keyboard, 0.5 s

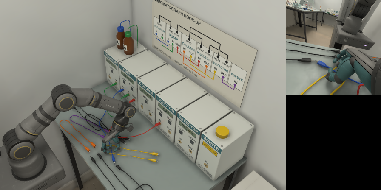R -161 1146 828, 13 88 -45, -96 0 -27, 10, tips 15 23 91, 15 55 92, 5 37 62. Base. Camera 1163, -1 68 73, 100 1 0

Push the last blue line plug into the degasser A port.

> d6 f12 s19 q1
